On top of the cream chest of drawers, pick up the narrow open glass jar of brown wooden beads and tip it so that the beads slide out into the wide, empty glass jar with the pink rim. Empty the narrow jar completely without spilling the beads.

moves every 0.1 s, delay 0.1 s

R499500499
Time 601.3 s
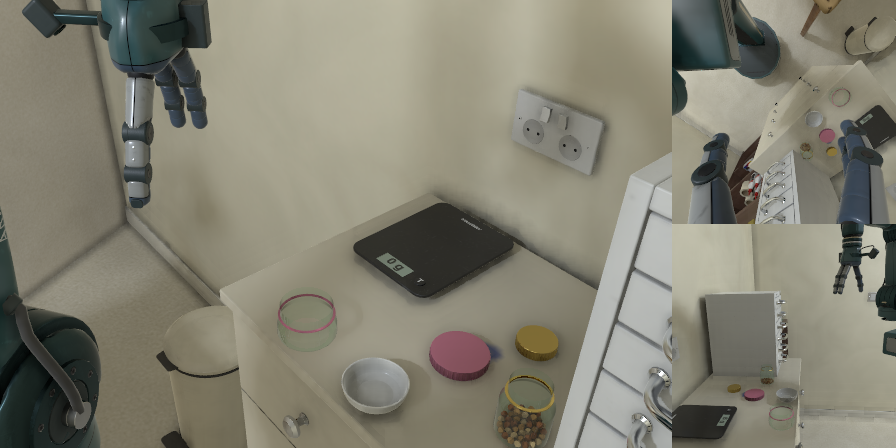C535 R468566371500600499511501599106t500437622i510562623m490562623e451517315

R499500500
R500502504501502500500
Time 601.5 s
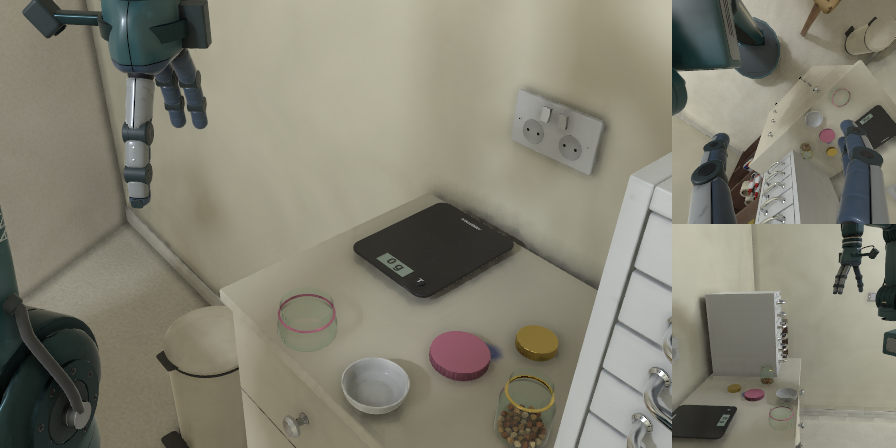C535 R468566371500600499511501599106t500437622i510562623m490562623e451517316

R502507511503506501500
R504512519505510502500
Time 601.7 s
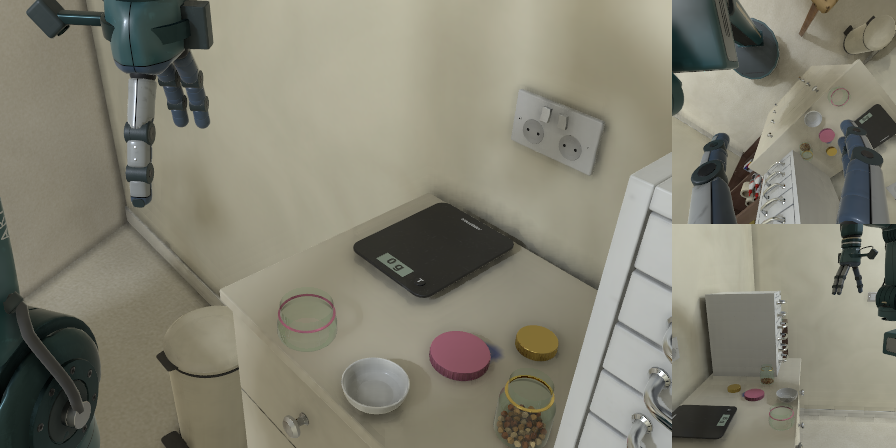C535 R469567373499600501515499599106t500437622i510562623m490562623e452517317

R506516527507514502500
R509521534509518502500
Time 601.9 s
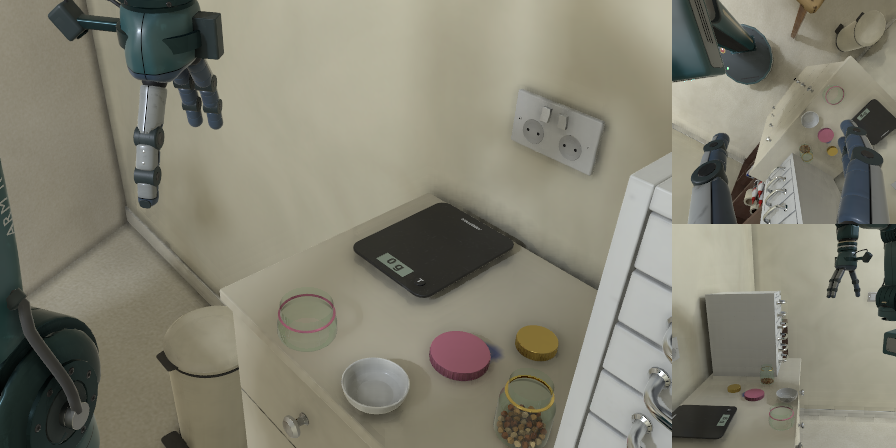C535 R470571380498600506526495597106t500437622i510562623m490562623e453517321

R512526539511522503500
R516530542512526504500
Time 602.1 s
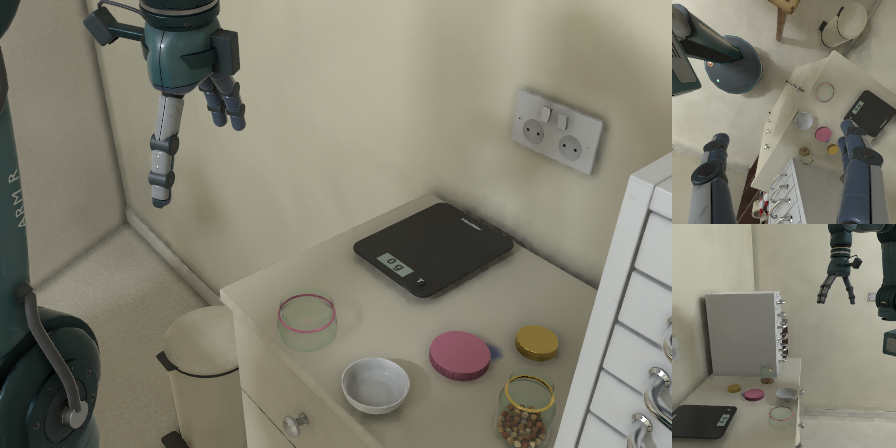C535 R473577389497599514541489590106t500436622i510562623m490562623e454517326

R521533543513530505500
R526536543514534506500e510507532
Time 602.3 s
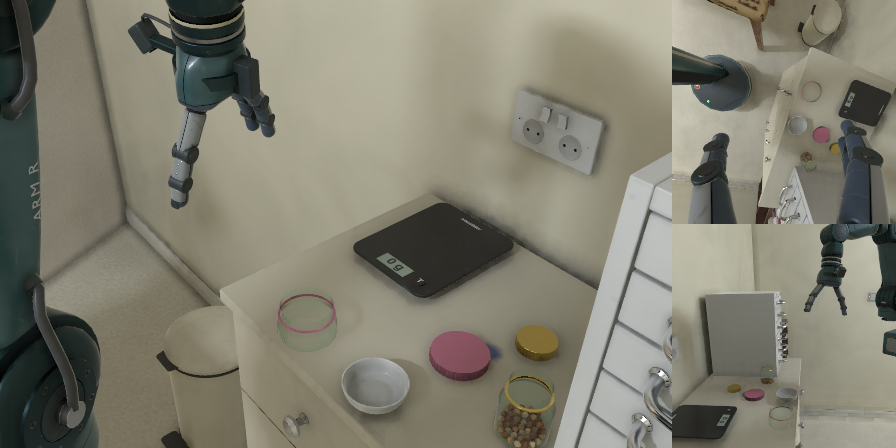C535 R477584399497597523561483577106t500436622i510562623m490562623e457519333

R531539541515538506500e511509533
R536541536516541505500e514512532
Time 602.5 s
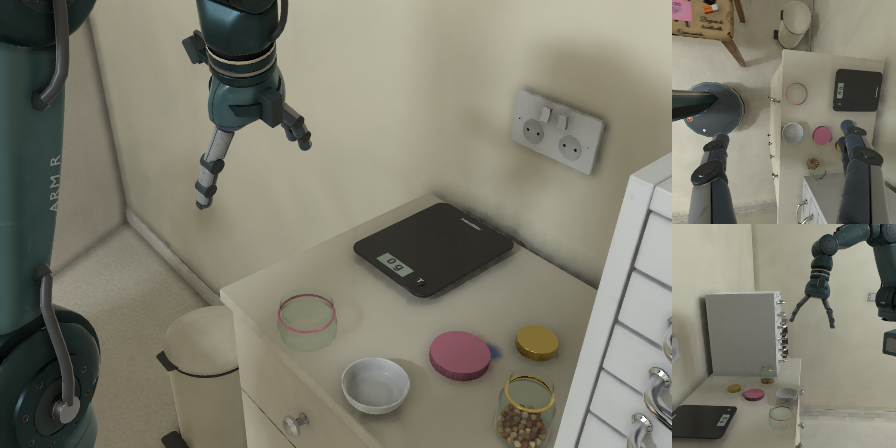C535 R484593409500594533581480555106t500436622i510562623m490562623e460521340

R542542528516543505500e516515530
R547543518517545504500
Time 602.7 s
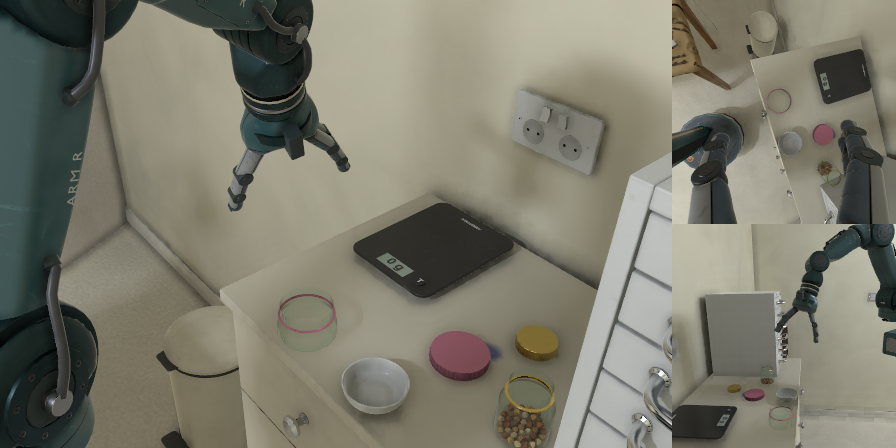C535 R491600414506591540592479532106t500436622i510562623m490562623e461522344

R550543508517546503500
R550542497516545502500
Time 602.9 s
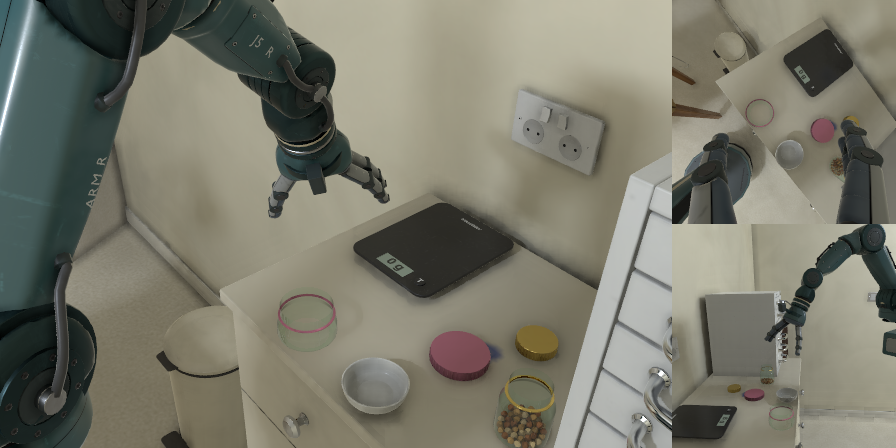C535 R505613419522585548598482487106t500436622i510562623m490562623e468528352

R548540486515543500500
R544537476514541498500
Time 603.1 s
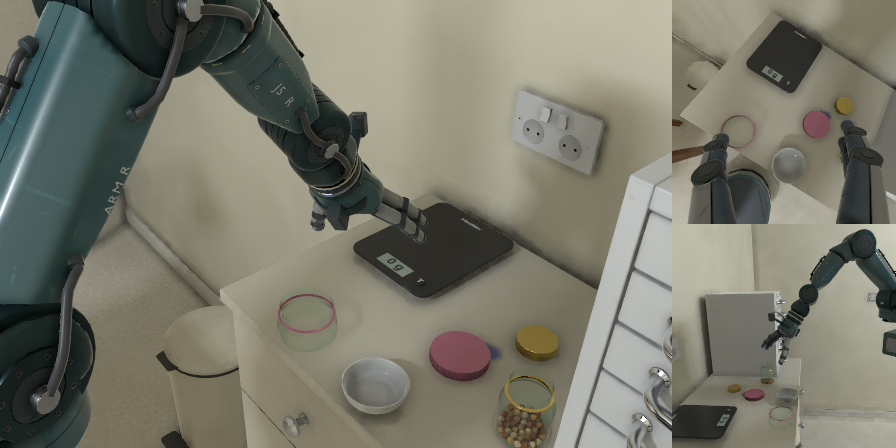C535 R514619417533582548591485462106t500436622i510562623m490562623e470531355

R540532469513539496500e516524519
R534528464512536494500e513524518
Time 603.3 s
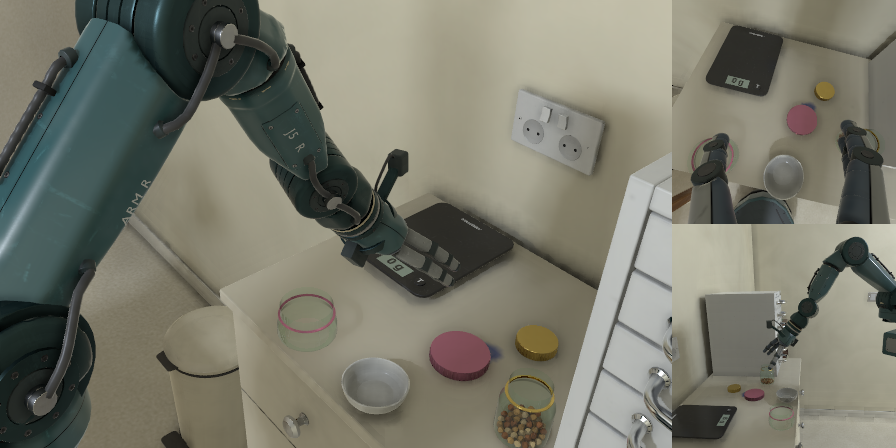C535 R526629410551575541571491430106t500436622i510562623m490562623e476538360

R526524463511531493500e512524514
R521519462509527493500e511522510
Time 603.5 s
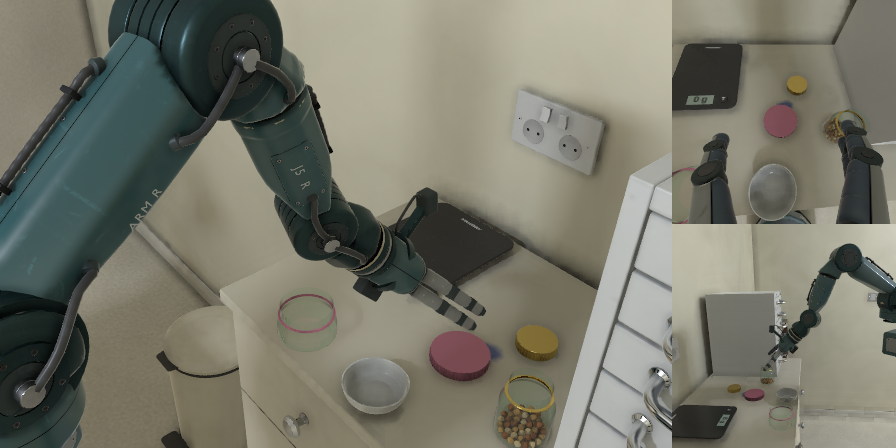C535 R531633404561571536556493417106t500436622i510562623m490562623e478541362

R515514465507522493500
R510510470506517493500
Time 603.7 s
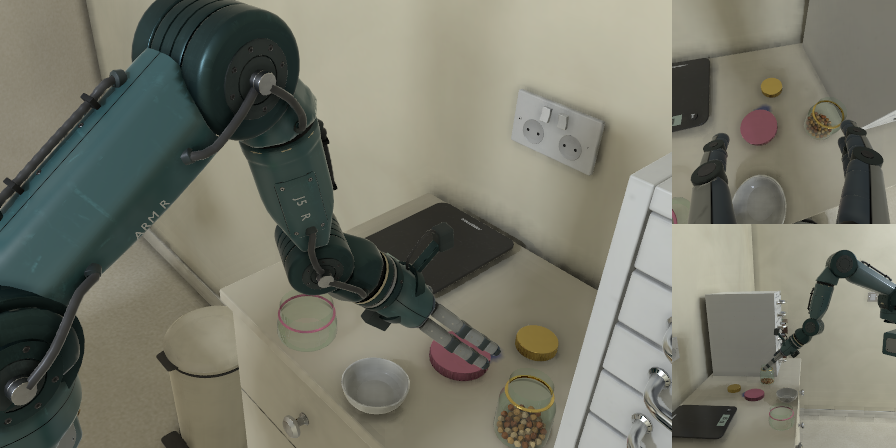C535 R536637396570566528539497408106t500436622i510562623m490562623e480545363

R506506477504513494500
R503504485502509496500
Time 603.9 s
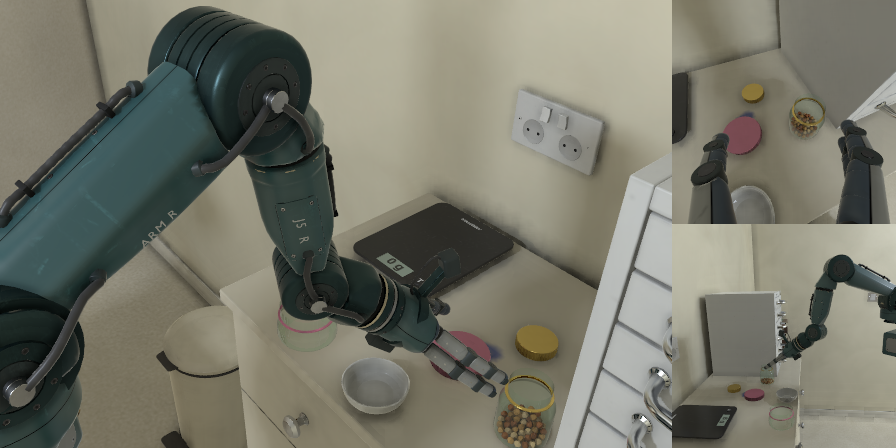C535 R539639389577560520526499403106t500436622i510562623m490562623e483550365

R501501492
hold
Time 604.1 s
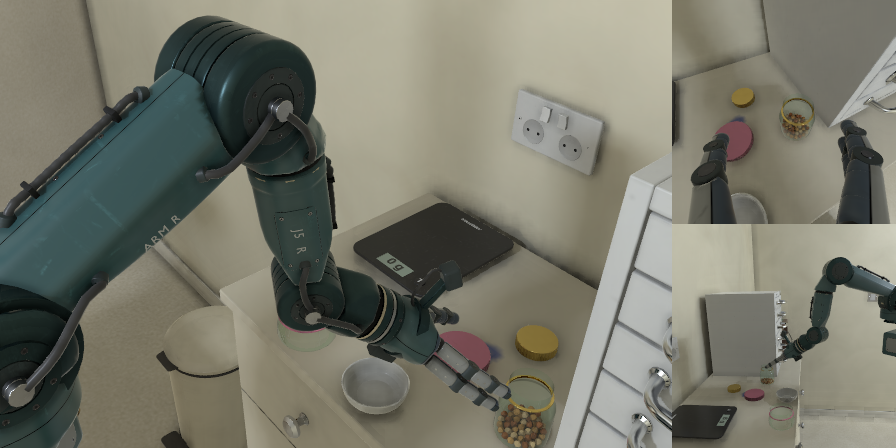C535 R539640388579559518523500403106t500436622i510562623m490562623e483551365

R499499498500501500500
hold
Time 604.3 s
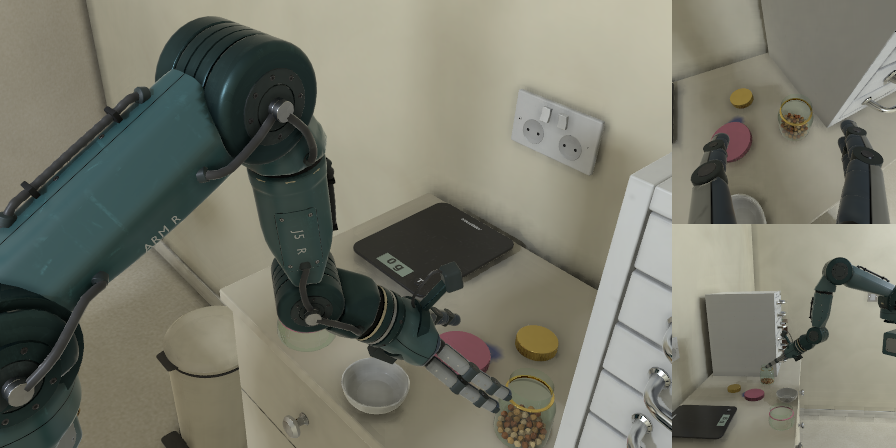C535 R539640387579559518522500402106t500436622i510562623m490562623e483551365

hold
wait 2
R497498498
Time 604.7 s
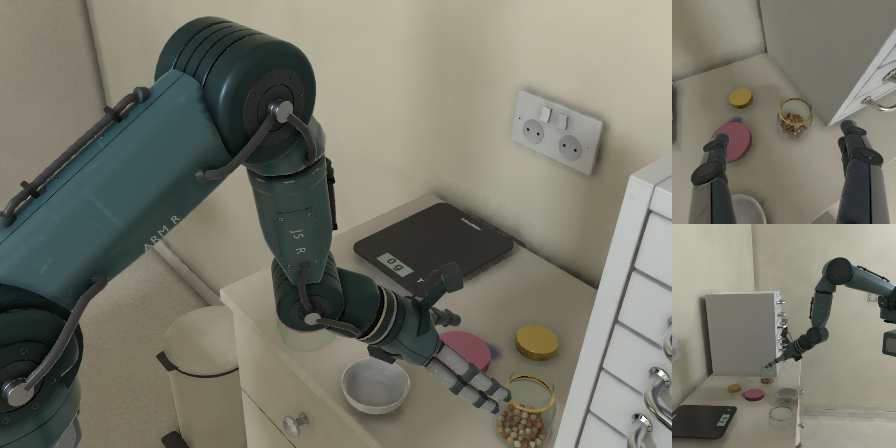C535 R539640387579559517522500402106t500436622i510562623m490562623e483551365

hold
hold
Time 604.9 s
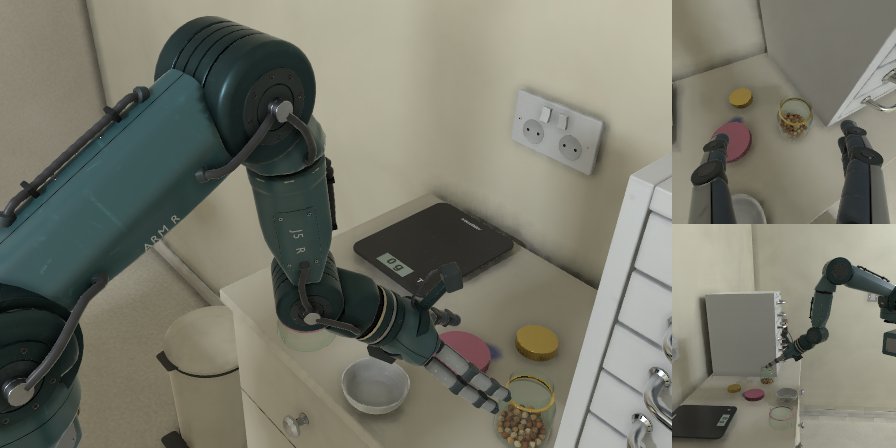C535 R539640387579559517522500402106t500436622i510562623m490562623e483551365

hold
R500506498501502496500t500507500i500493500m500494500
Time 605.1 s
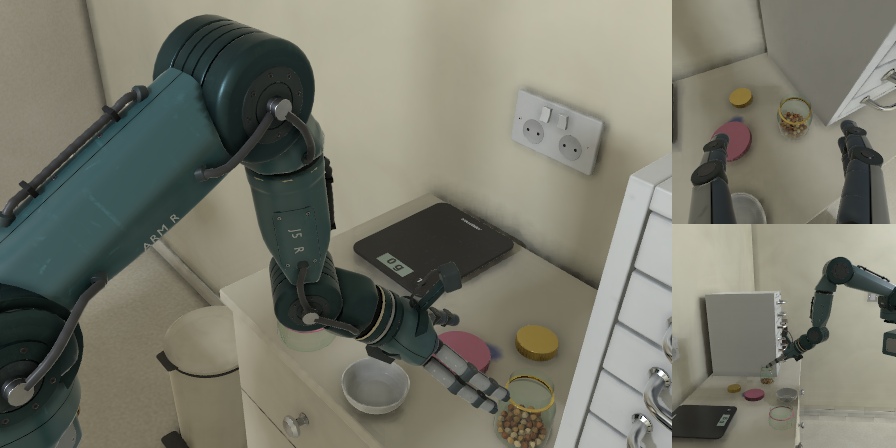C535 R539640387579559517522500402106t500436622i510562623m490562623e483551365

R502513498501505493500t500512500i500488500m500488500
R505517499501507491500t500511500i500489500m500489500
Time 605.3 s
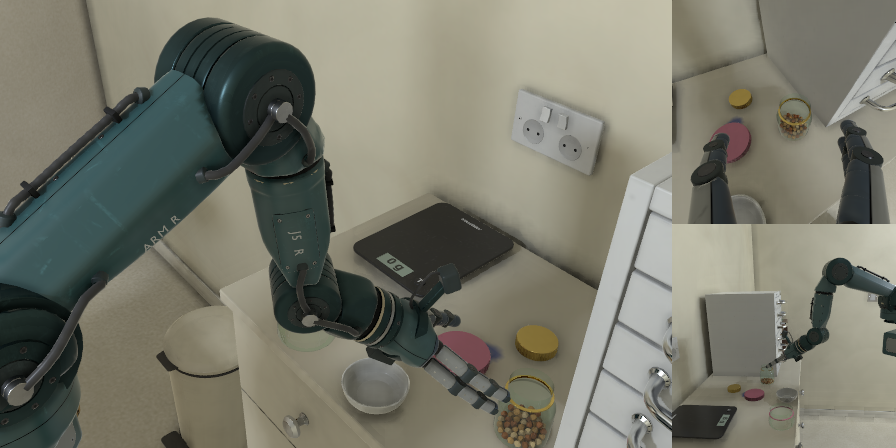C535 R539642387581556516520500402104t500440623i510559624m490559624e483555367

R507520499501508489500t500504501i500499500m500498500
R510522499501509488500t500514502i500491502m500490502
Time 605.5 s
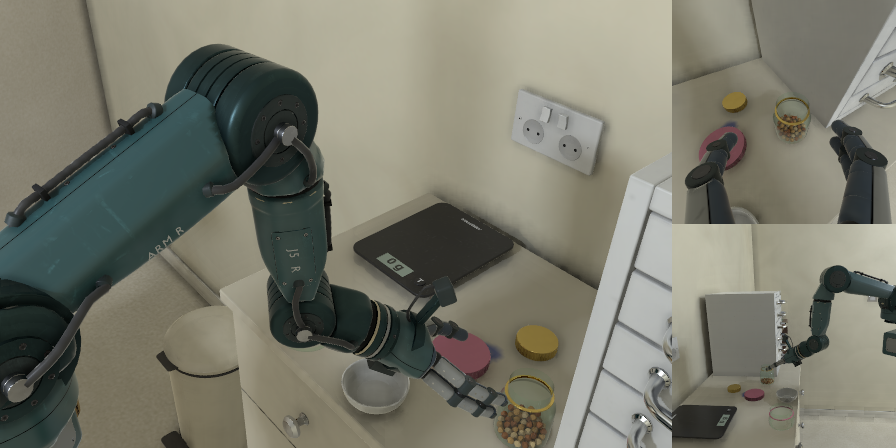C535 R541646387586550512514499401089t500448623i510551624m490551624e483564371

R513523498501509487500t500500499i500498499m500498499
R517522497501509487500t500499498m500498499
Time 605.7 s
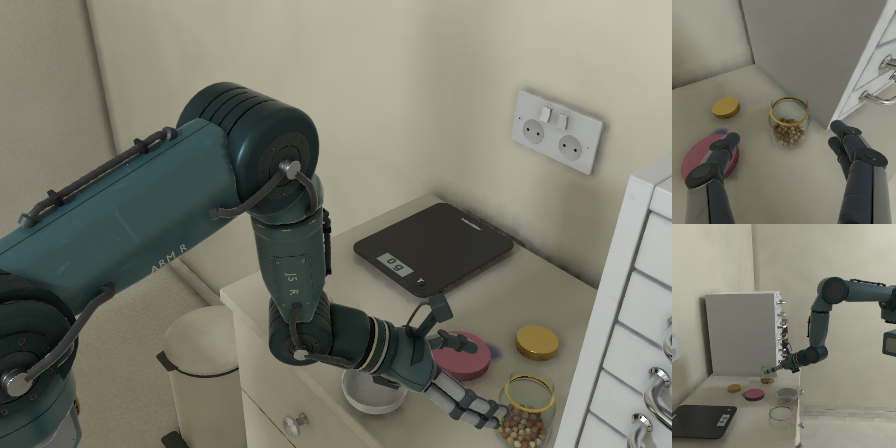C535 R544651387591541506507499400083t500452624i510550625m490549625e483574373

R521521497501509489500t500498499i500500499m500500499
R522517497501506492500t500516500i500488501m500488501
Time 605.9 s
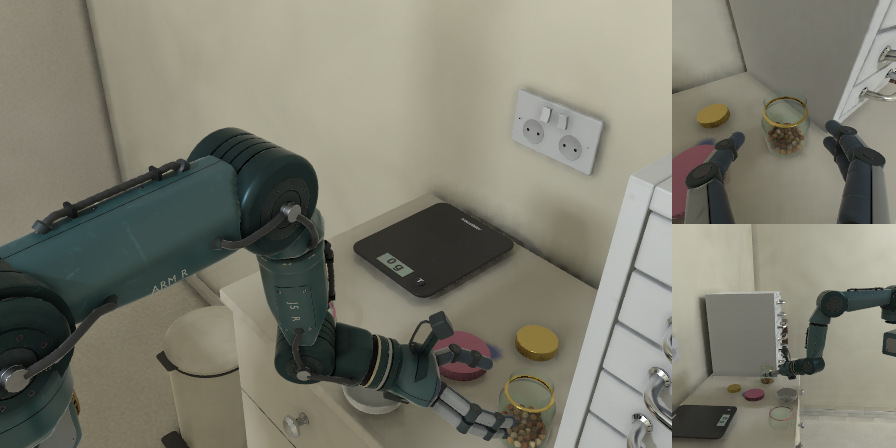C535 R549656386595533499499499400084t500450623i510548623m490548623e483585372

R520512498501504495500t500501500i500501500m500501500
R516507498500502497500t500497499
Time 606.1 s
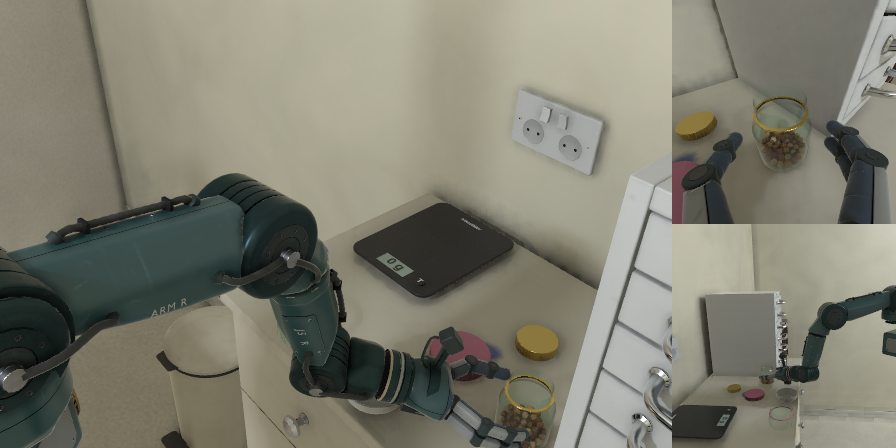C535 R554660386596528495495500400072t500457623i510544624m490544624e483593370

R512503498t500491499
R506500498
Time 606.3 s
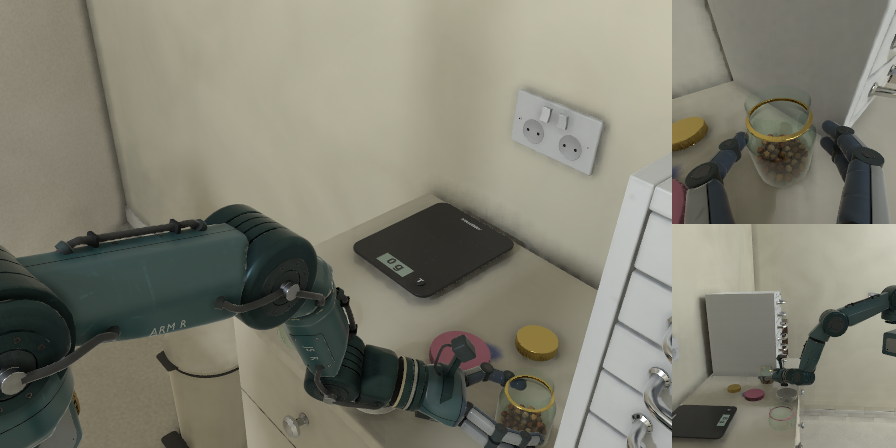C535 R558661386596526494494500400080t500453623i510547624m490547624e483597368

hold
hold
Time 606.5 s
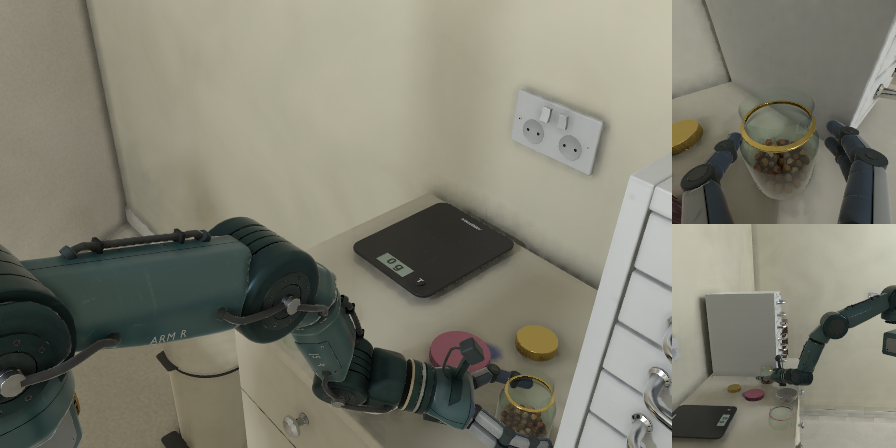C535 R559662385596526494494500400085t500450622i510549623m490549624e483597368

hold
Rt500506500i500496500m500497500
Rt500513500i500488500m500489500
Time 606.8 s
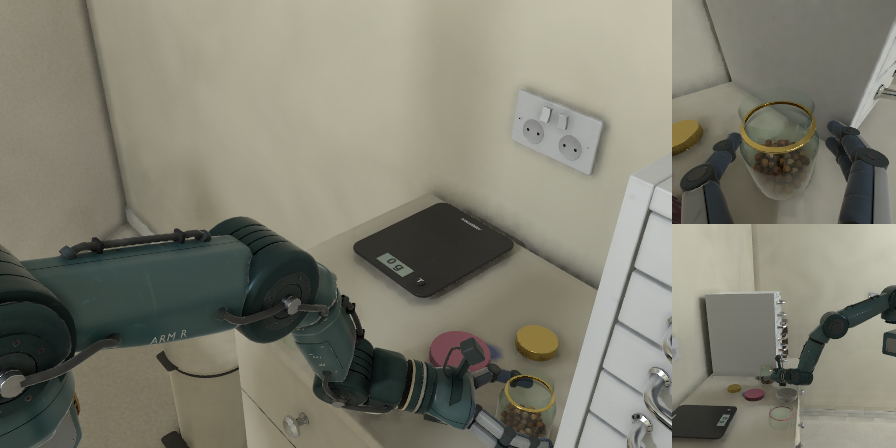C535 R559662386596526494494500400085t500450622i510549623m490549623e483597368

hold
Ri500488500m500489500
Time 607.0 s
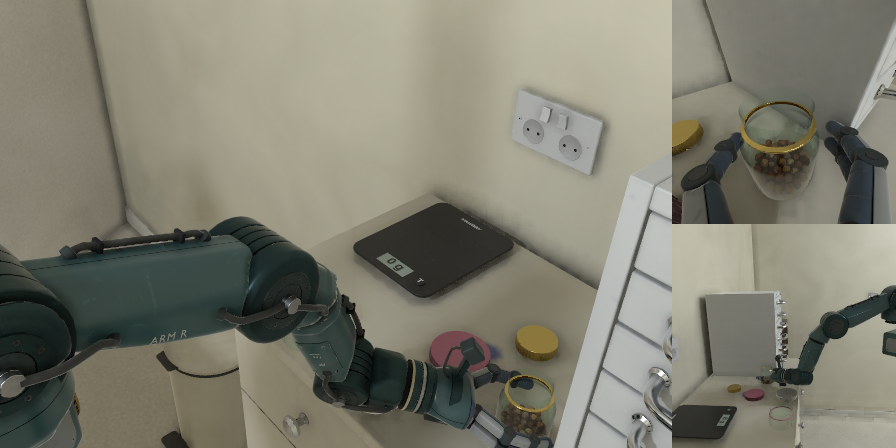C535 R559662386596526494494500400077t500455622i510545623m490546623e483597368

Rt500499500i500488500m500489500
Rt500491500i500488500m500489500
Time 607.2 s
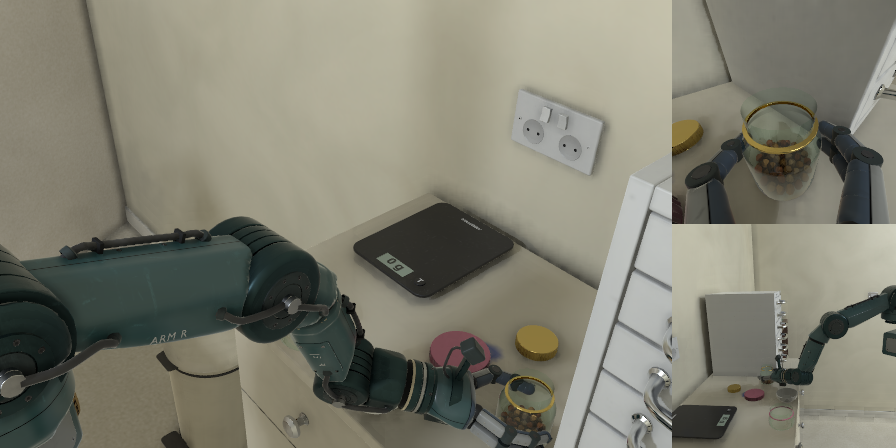C535 R559662386596526494494500400061t500461622i510536623m490538623e483597368

Ri500496500m500488500
Rt500506500i500498500m500498500
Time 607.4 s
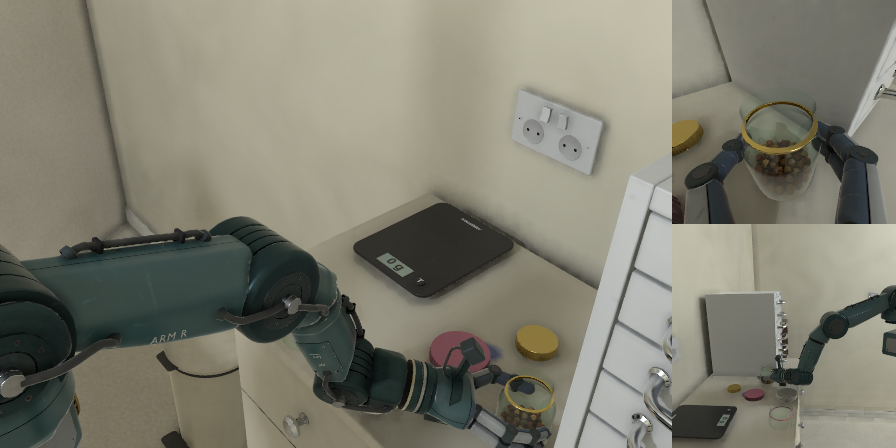C535 R559662385596526494494500400061t500456623i510531623m490532624e483597368

Rt500525497i500488497m500492498
Rt500537493i500479494m500481494
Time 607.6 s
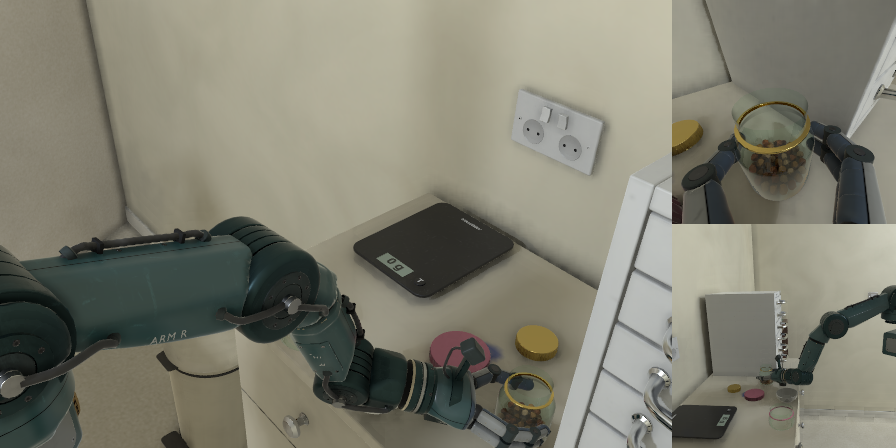C535 R559662385596526494494500400061t500454622i510530623m490529624e483597368

R498497499t500535492i500474492m500473491
R495486501t500534491i500468490m500467489
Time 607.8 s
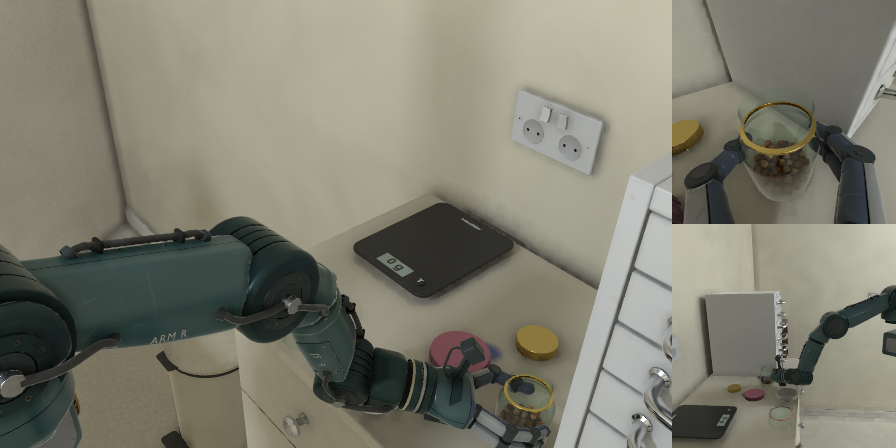C535 R559662386596526494494500400055t500462622i510531623m490532623e483596368

R491474504
R484467507500498500500
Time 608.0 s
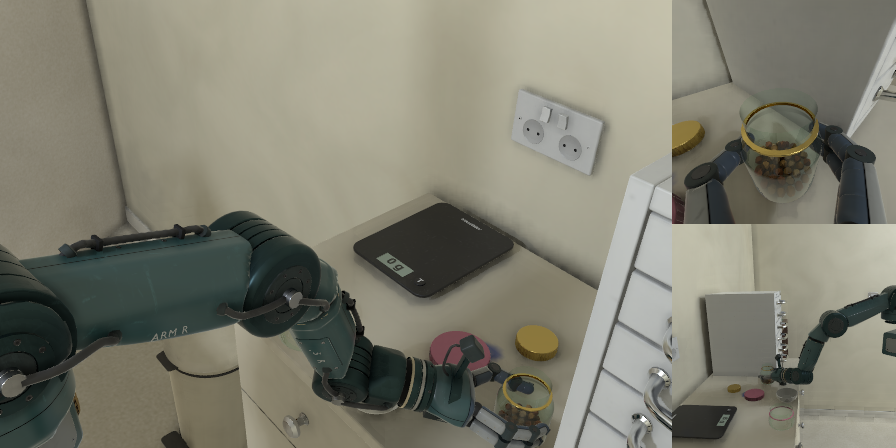C535 R558658386596526494494500400054t500463621i510531623m490532623e484590370

R476466509499495500500
R469470510496493499500
